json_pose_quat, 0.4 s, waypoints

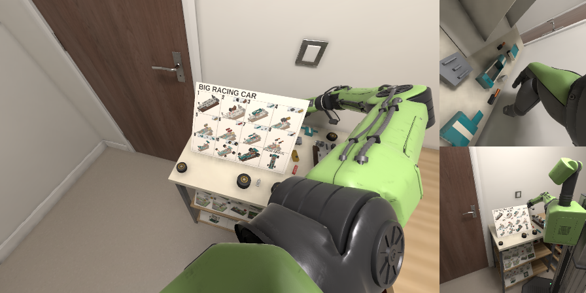R 366 -719 70, 30 -40 -87, 79 61 0, 33, tips 15 14 125, 15 80 125, 6 43 74, -10 40 66. Base. Head -38 52. Camera 109 -47 609, 49 -38 -79, -61 -79 0
{"arm": {"position": [0.366, -0.719, 0.070], "rotation": [0.231, 0.427, 0.867, -0.115], "gripper": 0.033, "thumb": [0.015, 0.014, 0.125], "index": [0.015, 0.080, 0.125], "middle": [0.006, 0.043, 0.074], "ring": [-0.010, 0.040, 0.066]}, "base": [0.000, 0.000, 0.000], "head": [-0.662, 0.909]}

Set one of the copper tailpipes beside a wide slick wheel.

{"arm": {"position": [0.366, -0.719, 0.014], "thumb": [0.015, 0.013, 0.125], "index": [0.015, 0.080, 0.126], "middle": [0.006, 0.044, 0.073], "ring": [-0.010, 0.040, 0.065]}}
